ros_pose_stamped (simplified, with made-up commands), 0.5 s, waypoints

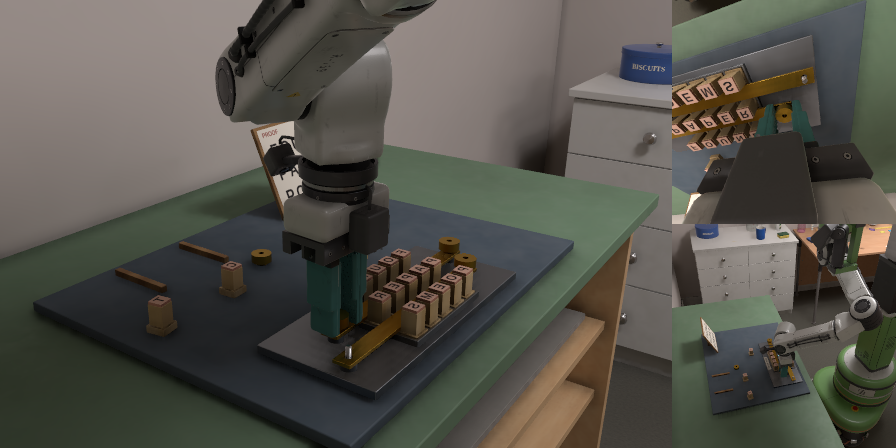R 621 165 53, 1 -1 -100, 21 98 0, 24. Base. Camera 335 718 385, 43 -83 -36, -89 -46 0
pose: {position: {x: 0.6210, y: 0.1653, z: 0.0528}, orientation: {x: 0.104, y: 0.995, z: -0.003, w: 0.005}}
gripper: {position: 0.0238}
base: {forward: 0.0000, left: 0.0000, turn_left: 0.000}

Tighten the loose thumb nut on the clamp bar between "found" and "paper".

pose: {position: {x: 0.6221, y: 0.1654, z: 0.0535}, orientation: {x: 0.101, y: 0.995, z: -0.002, w: 0.006}}
gripper: {position: 0.0388}
